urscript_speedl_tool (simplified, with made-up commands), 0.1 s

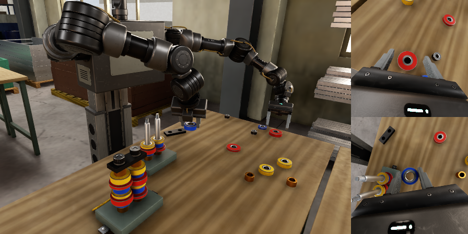R 61 342 791, 11 82 56, 98 0 -20, 43. L 501 466 1075, -30 67 -68, -92 0 40, 78. Base. Camera 518, 1 37 93, 100 -2 0

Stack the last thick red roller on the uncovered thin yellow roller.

right: speedl(in_tool([0.022, -0.192, -0.113, -0.02, 0.00, 0.04]), a=5)
right: rq_move(178)
left: speedl(in_tool([0.000, 0.000, 0.000, 0.00, 0.00, 0.00]), a=5)
left: rq_move(74)
set_base([0.000, 0.000, 0.00])
